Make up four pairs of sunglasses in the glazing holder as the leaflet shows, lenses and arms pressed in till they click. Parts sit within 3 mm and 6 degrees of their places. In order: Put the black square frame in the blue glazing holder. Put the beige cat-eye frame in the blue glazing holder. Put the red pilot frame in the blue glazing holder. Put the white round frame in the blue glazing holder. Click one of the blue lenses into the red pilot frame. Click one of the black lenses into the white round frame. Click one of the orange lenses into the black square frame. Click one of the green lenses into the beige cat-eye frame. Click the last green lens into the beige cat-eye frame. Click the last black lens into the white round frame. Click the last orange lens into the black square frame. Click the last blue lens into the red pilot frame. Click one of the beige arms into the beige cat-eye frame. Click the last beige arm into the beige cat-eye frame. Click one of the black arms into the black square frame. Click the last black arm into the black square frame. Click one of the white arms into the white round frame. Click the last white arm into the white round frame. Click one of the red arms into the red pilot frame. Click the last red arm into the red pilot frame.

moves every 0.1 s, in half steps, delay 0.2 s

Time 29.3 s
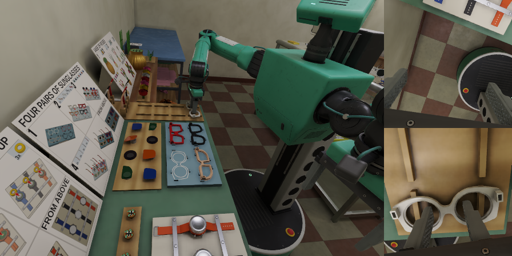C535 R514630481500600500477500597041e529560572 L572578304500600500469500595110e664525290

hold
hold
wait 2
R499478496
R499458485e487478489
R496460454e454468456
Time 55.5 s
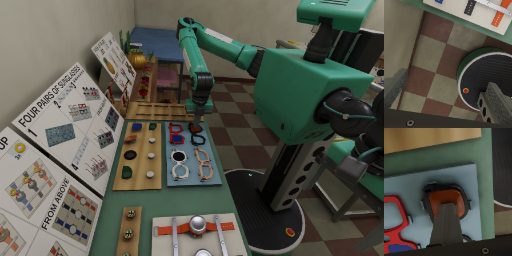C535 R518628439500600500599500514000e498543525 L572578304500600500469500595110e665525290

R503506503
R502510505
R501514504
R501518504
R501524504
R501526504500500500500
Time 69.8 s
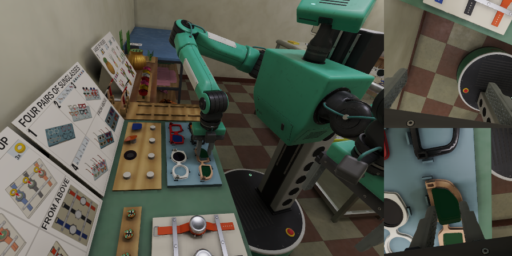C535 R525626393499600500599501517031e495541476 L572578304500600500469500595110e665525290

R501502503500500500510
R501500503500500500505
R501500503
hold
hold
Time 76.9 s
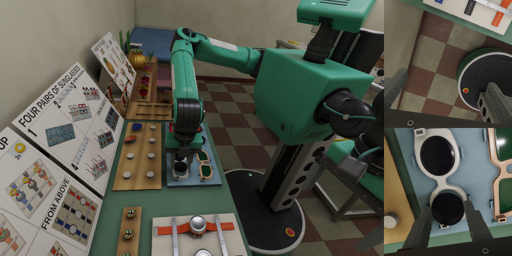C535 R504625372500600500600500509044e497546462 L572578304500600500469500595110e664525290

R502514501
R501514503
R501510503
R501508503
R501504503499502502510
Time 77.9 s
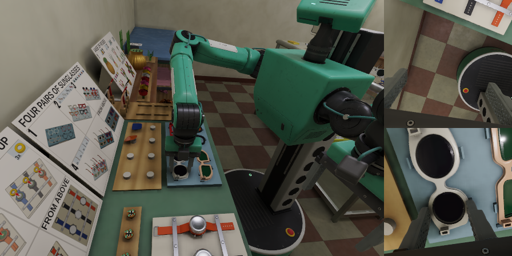C535 R504628372500600500600500507050e497548462 L572578304499600500469500595110e665525290

R501496503
R501498503500500500460
R500498500500500500460
R501498503500500500460
R501498503500500500478
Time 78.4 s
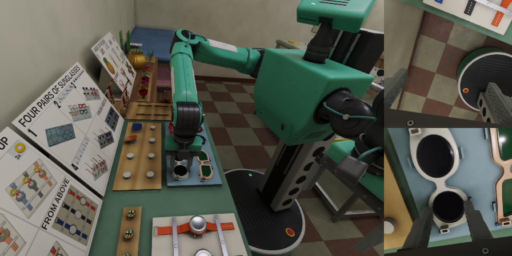C535 R504628372500600500600500507033e497547462 L572578304499600500469500595110e665525290

hold
hold
hold
hold
hold
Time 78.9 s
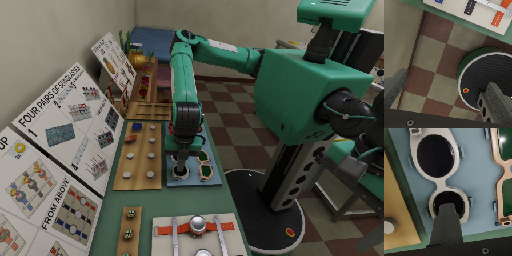C535 R504628372500600500600500507000e497547462 L572578304500600500469500595110e665525290

R501504503
R501510503
R501514503
R501520503
R501524503
R501526503
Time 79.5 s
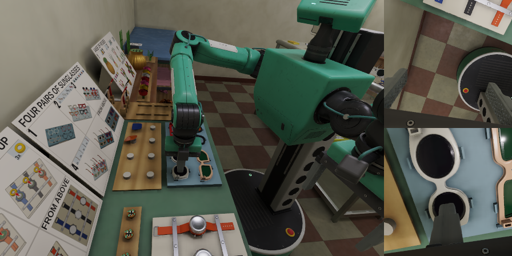C535 R504629372500600500600500507000e497548462 L572578304499600500469500595110e665525290

hold
R501526503
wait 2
R501512503
R501498503500500500540
R499482504500500500540
R494468511500500500540
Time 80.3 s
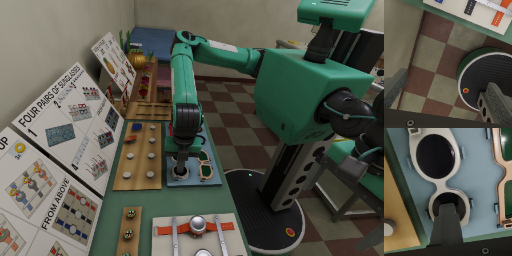C535 R504629372500600500600500507000e497548462 L572578304499600500469500595110e664525290

R473466526500502500528
R446476544500506500500
R420486562498510499500
R407490575500512500500
R403492580500512500500e489498566
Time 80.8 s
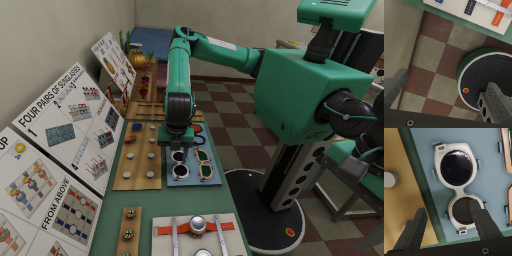C535 R495623379500600500600500504060e496546468 L572578304499600500469500595110e665525290

R403494580500514500500
R401500579499514502500
R402506577501514503500
R410510572502512501500
R424510564500508500500
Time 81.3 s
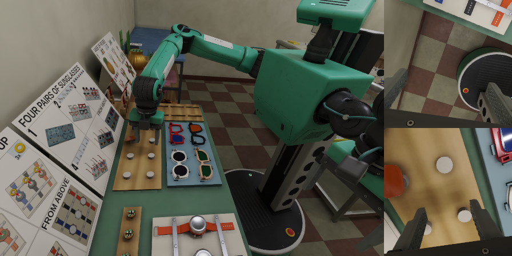C535 R468622400500600500600500492060e492546486 L572578304499600500469500595110e665525290

R444506548500506500500
R466504530
R484502513
hold
hold
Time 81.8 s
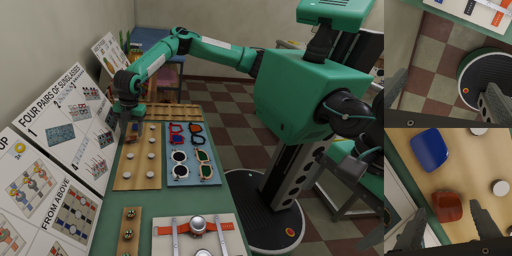C535 R452625412500600500599500486060e491550495 L572578304499600500469500595110e665525290

R501498503
R502498501499500502460
R506498494499500502460
R511498487500500500460
R508498490500500500470
R503500497
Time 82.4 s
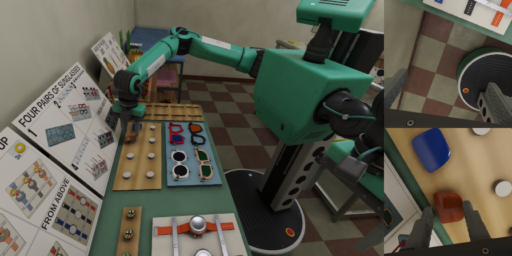C535 R453625411500600500599500486019e491550494 L572578304500600500469500595110e665525290

R502508501
R501516503
R501518503
R502514501
R507508498
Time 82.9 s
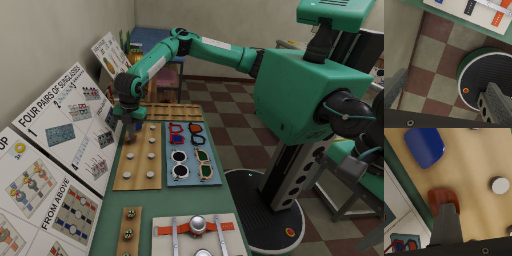C535 R453627410500600500599500485000e491551493 L572578304499600500469500595110e665525290

R512502496
R515500495
R513500494
R508494496
R502488501498500499540
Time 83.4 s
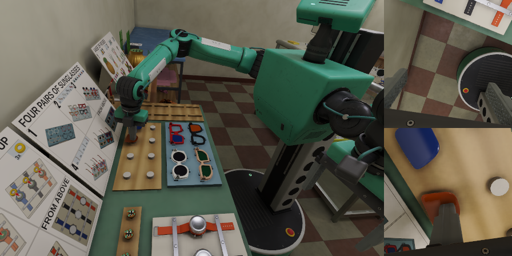C535 R455628409499600500599501485000e491552493 L572578304499600500469500595110e665525290

R493480508498500499540e502486501
R487476512500500500540e502486501
R490480509500500500526
R498494506500500500500
hold
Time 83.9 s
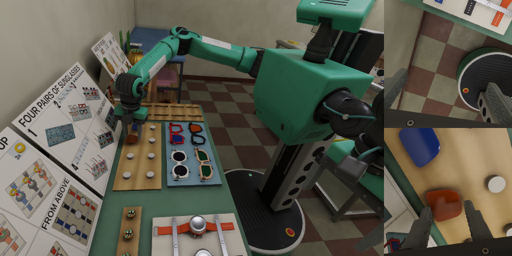C535 R454625409500600500599500486052e492549493 L572578304500600500469500595110e665525290

hold
R501508503500486500500
R503518503500472500500
R503520503500478500500
R501516503500490500500
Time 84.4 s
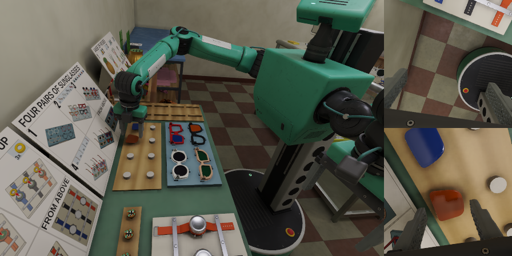C535 R454625410500600500599500490060e491550493 L572578304499600500469500595110e665525290

R501510503
R502504501
hold
R501500503500500500479
hold
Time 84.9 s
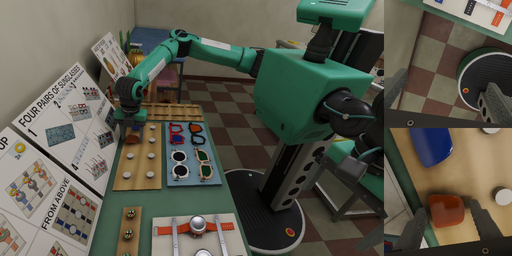C535 R454629410500600500600500500060e491552493 L572578304500600500469500595110e665525290

R501498503
hold
hold
R501498503500500500492
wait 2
R508480503
R518464504
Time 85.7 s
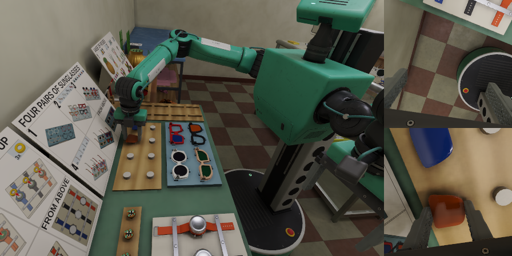C535 R454629410500600500600500500045e491552493 L572578304499600500469500595110e665525290

R548466509
R579478512498498499500
R605484517498494499500
R618488520500494500500e509472535
R627492521501494498500e509472529
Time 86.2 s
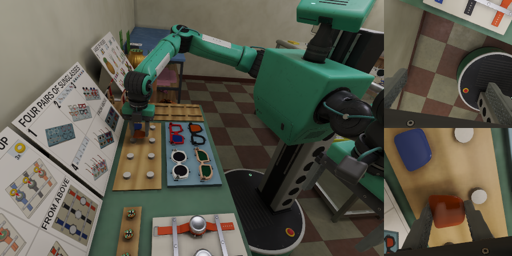C535 R466623412499600500600501501045e492546501 L572578304500600500469500595110e665525290

R627496519501494498500e507478522
R627502521501494498500e505486510
R624506522501494498500e503492503
R617508519501494498500e501492496
R603510516499496497500e502492490
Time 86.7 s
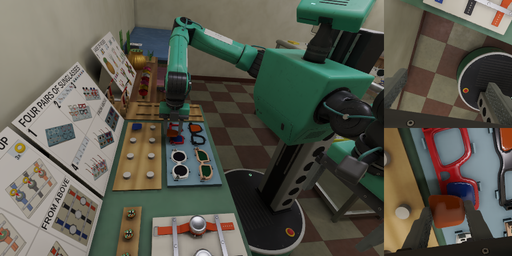C535 R496622416499600500600501507045e494541505 L572578304500600500469500595110e665525290

R574510512e500498489
R548506509501498498500
R523502506
R508500503
hold
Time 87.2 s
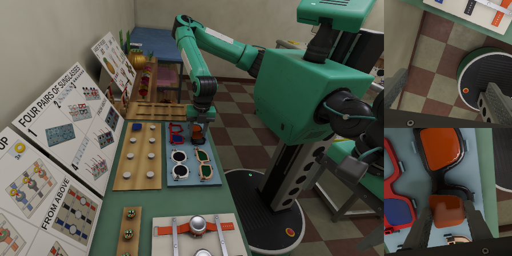C535 R520625420500600500599500510045e494539504 L572578304500600500469500595110e664525290

hold
R502508501
R503514499500502500500
R502516501
R501512503
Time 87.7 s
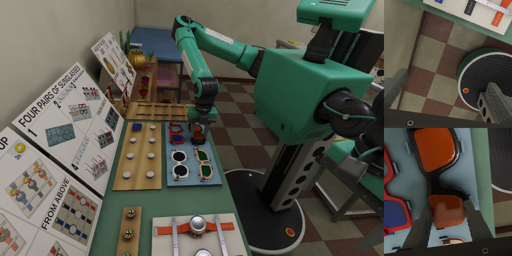C535 R520626419500600500599500510045e494539503 L572578304499600500469500595110e665525290

R501508503
R502504501499500502510
R502500501499500502505
hold
hold
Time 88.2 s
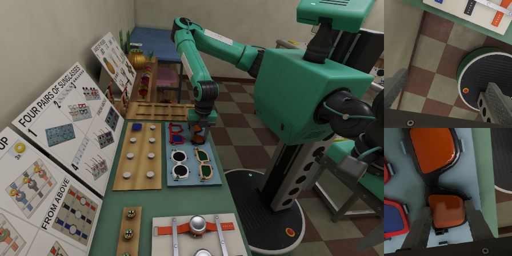C535 R520629419499600500600501510054e494541502 L572578304500600500469500595110e665525290

hold
R501496503
R501492503498500499460
R501494503498500499460
R499498502500500500471
hold
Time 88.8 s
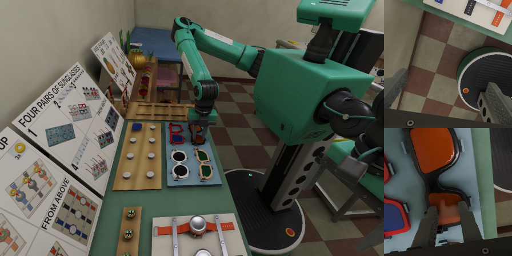C535 R520628419500600499600500510018e494541503 L572578304499600500469500595110e665525290

hold
R503504503
R503510503
R501514503
R501520503
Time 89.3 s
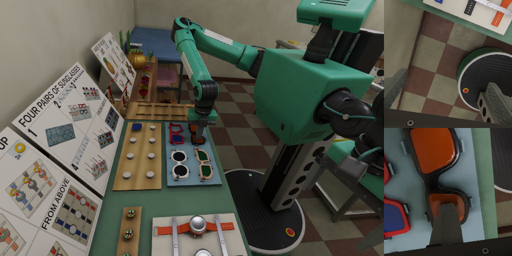C535 R520629419500600500600500510000e494541503 L572578304499600500469500595110e665525290

R501524503
R501526503
hold
hold
R501512504
R499498504501500498540
